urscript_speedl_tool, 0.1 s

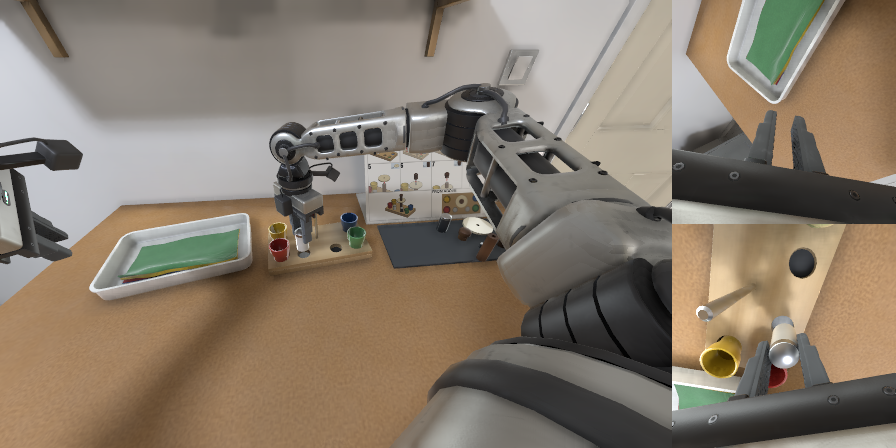R -80 339 401, 0 100 0, 69 0 -72, 29. L -389 211 228, -29 87 41, 50 50 -70, 18. Base. Head -35 38. Camera 433, 0 61 79, 100 0 0

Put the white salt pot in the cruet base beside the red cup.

speedl(in_tool([0.000, 0.000, 0.000, 0.00, 0.00, 0.00]), a=5) # right
rq_move(195) # right
speedl(in_tool([0.000, 0.000, 0.000, 0.00, 0.00, 0.00]), a=5) # left
rq_move(213) # left
set_base([0.000, 0.000, 0.00])
set_head([0.00, 0.00])
